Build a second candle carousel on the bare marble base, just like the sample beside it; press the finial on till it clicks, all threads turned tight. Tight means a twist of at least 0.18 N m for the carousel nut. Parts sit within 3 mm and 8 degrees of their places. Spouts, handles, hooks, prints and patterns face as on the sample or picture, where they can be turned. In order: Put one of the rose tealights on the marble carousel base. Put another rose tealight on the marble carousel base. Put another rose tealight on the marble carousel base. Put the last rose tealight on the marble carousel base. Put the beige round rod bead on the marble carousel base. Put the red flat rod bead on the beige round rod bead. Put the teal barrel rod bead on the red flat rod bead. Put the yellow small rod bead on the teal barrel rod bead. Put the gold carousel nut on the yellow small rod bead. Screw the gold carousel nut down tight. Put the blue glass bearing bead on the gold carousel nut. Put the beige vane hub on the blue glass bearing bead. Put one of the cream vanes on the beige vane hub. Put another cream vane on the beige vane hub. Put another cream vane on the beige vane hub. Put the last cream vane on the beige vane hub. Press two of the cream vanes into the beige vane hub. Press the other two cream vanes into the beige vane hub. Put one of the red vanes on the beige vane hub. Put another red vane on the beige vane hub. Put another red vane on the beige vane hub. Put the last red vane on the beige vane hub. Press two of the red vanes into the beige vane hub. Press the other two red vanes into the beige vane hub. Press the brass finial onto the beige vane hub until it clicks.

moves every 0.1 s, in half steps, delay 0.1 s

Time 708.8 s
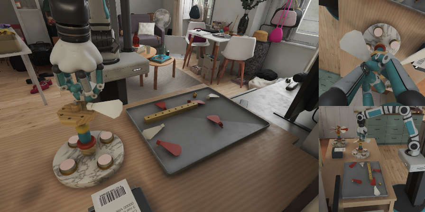C534 R451556344488599506483504402025t500529598i511497645m505485615r496483614l488497646e437469437

R504500499500524500500
R502500500500514500500
R500500502500506500500
hold
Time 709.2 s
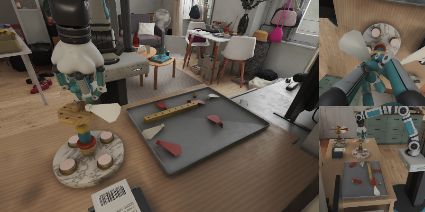C534 R452556344488599508470504405025t500529598i511497645m505485615r496483614l488497646e437470435

hold
Ri512496500l488496500
hold
Ri512496500l488496500
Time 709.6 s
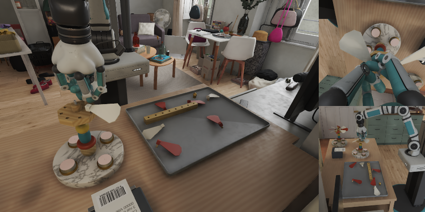C534 R452557344488599508469504405026t500529598i512496645m505485615r496483614l486497645e437470435

Rl495498501
Ri500500501l501500501
Ri497501502l504501501
Rm483498480
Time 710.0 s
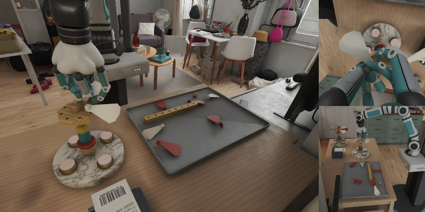C534 R452557344488599508469504405025t500529598i523493645m505485615r496483614l476493646e437470435

Ri497501501
Ri498500500l502500500
hold
hold
R499474504498500500500
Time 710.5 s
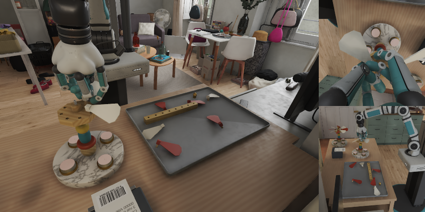C534 R452557344488599508469504405025t500529598i520494647m505485615r496483614l481494646e437470435

R505452507496502499500
R523450520494506499500
R543460534494508499500
R563476549494508501500
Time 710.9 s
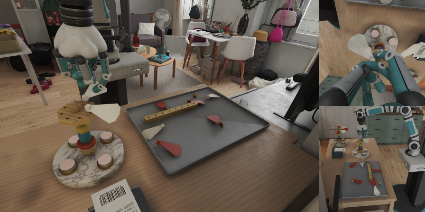C534 R455548347489599505467501406025t500529598i520493647m505485615r496483614l481494646e437468439

R579490560496510501500
R586502565496512499500
R584512567494512499500
R582518567492512499500
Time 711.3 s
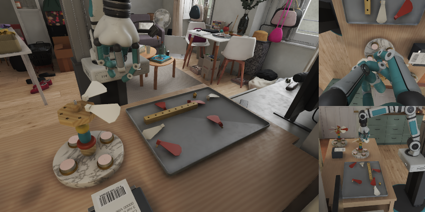C534 R473547360489599502459497409026t500529598i520493647m505485615r496483614l481494646e439465448

R582520567492510499500
R582524565492510499500
R580526564492512499500
R580530564492512497500
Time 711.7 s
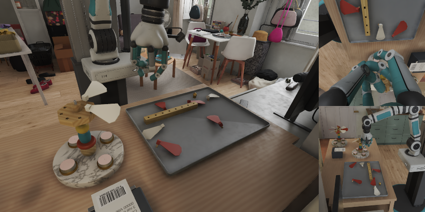C534 R492552374488599496452491413025t500529598i520493647m505485615r496483614l481494646e441464455

R580532564494512497500
R578532564494512497500
R579534562492510497500
R579534562492510497500
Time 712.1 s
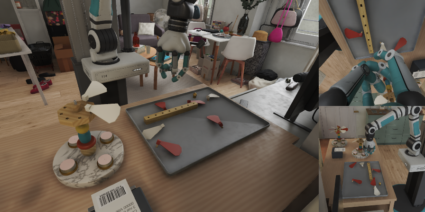C534 R510560388489599492444487418026t500529598i520493647m505485615r496483614l481494646e445464457

R578534564492512497500
R579536562492512497500
R577536562492510497500
R577538562492510497500
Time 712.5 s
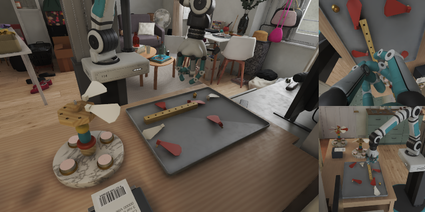C534 R531569404489598486436482425025t500529598i520493647m505485615r496483614l481494646e456467458

R577540562492512497500
R577544560495512495500
R575546559495510495500
R570550556492510497500
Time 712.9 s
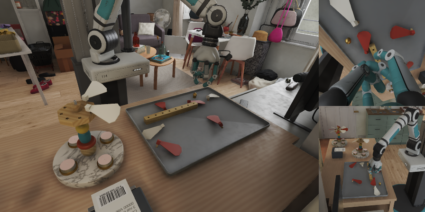C534 R546578415489598482430480431026t500529598i520493647m505485615r496483614l481494646e465470458

R565554549492510497500
R545552534495508495500
R523544520497506495500
R507524509498504498500
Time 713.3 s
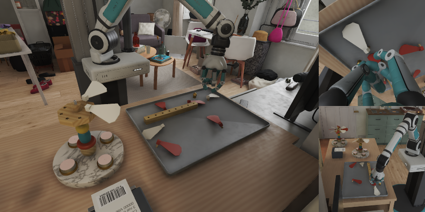C534 R559590424490597478425478438025t500529598i520493647m505485615r496483614l481494646e478478460

hold
R498498500
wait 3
R496496499
hold
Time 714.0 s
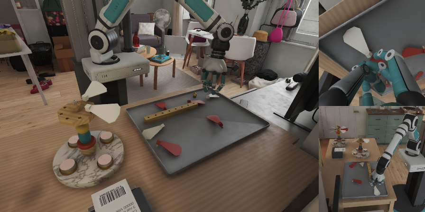C534 R560592425490597478424478439026t500529598i520493647m505485615r496483614l481494646e480479460

hold
hold
hold
R496512501
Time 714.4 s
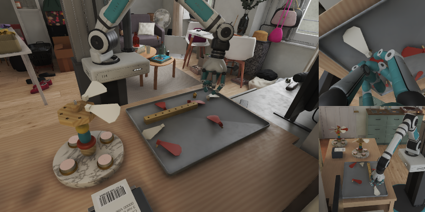C534 R559592425490597478424478438025t500529598i520493647m505485615r496483614l481494646e480479460

R496526501
R498530500
R498526500
R496514501
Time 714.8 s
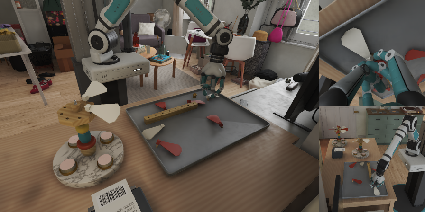C534 R559597425490597478424478438026t500529598i520493647m505485615r496483614l481494646e482480460

hold
hold
hold
Ri492503500l508502500
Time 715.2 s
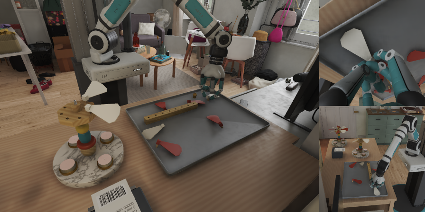C534 R559599425490597478424478439025t500529598i520493647m505485615r496483614l481494646e483481459

hold
hold
hold
R498498500i496501499l503501500
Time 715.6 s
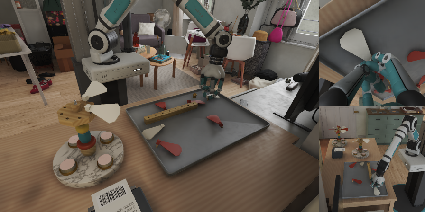C534 R559599425490597478424478438026t500529598i514496647m505485615r496483614l487496647e483481459

Ri495501498l504502499
Ri493501497l505502498
Ri493501496l506502497
Ri492501496l507501496
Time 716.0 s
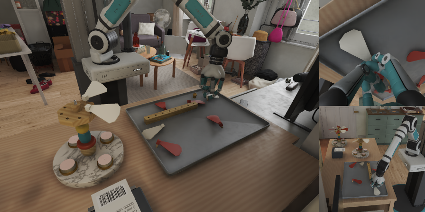C534 R559599425490597478424478438025t500529598i512496647m505485615r496483614l487497648e483481459

Ri492500495l508500495
hold
hold
R498472500
